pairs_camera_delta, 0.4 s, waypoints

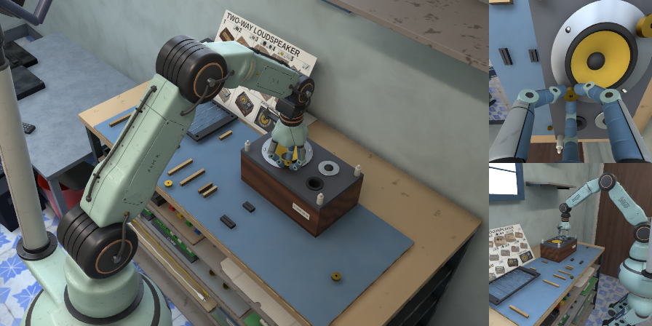R 118 -2 1386, 0 72 70, 98 -13 13, 16, tips 0 -16 145, 15 6 146, -14 9 146. Base. Camera 1115, 0 -72 -70

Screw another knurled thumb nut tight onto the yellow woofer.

position x=+0 y=-1 z=+1 rotation rx=+0.4 ry=+37.0 rz=+36.1 grip=-15 thumb thumb_x=+0 thumb_y=+8 thumb_z=-4 index index_x=-15 index_y=-1 index_z=-6 middle middle_x=+10 middle_y=-11 middle_z=-7 | base forward=+0 left=+0 turn_left=+0.0
